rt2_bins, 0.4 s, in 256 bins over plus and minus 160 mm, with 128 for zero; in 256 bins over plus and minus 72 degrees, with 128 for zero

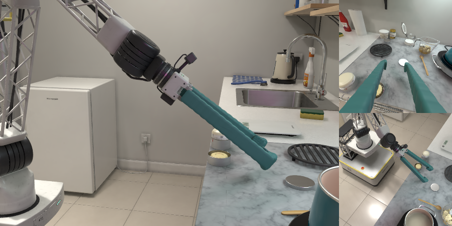R 1004 -246 67, 79 9 -60, 11 -99 0, 91. Camera 913 -1104 374, -17 95 -24, 98 18 1

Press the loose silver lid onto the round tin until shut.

0 177 103 121 129 125 129 128
